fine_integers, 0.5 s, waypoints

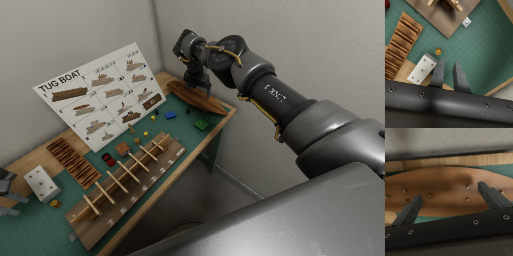R 732 -274 61, 16 -19 -97, -76 -65 0, 110. L 355 358 162, 0 0 -100, -86 51 0, 18. Base. Camera 121 -24 599, 58 -20 -79, -33 -94 0
73150,-27394,6063,27391,-12639,3420,11000,35549,35787,16237,15555,-27294,46,1775,0,0,0

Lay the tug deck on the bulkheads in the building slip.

73541,-27343,5081,27404,-12615,3437,11000,35519,35749,16250,15560,-27292,46,1775,-17,-1,4
